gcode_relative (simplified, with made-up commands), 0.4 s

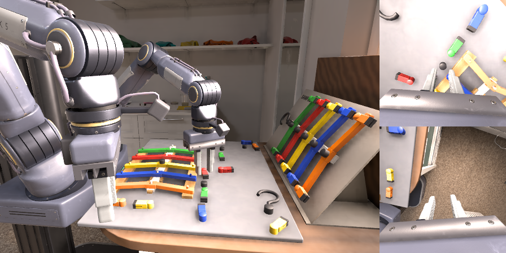R 381 -429 984, 0 0 -100, 34 -94 0, 34. L 509 -105 888, 0 1 -100, -87 -50 0, 26. Base. Camera 544 -708 1190, -12 95 -27, 99 12 -2

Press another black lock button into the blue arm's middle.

T2 G91 G1 X0.2 Y-1.0 Z-12.8
